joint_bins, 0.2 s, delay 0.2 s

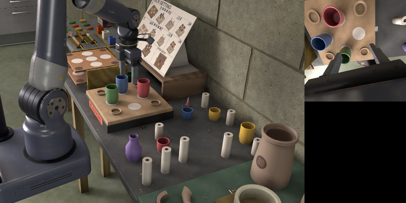R joints -19 19 99 0 62 17, 417 122 175, 1 0 -100, 2 -100 0, 74. Torso joints 431. Base. Camera -187 -949 760, 48 72 -49, 84 -54 3

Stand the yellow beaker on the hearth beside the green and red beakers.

149 138 114 130 128 100 173 128 128 128 128
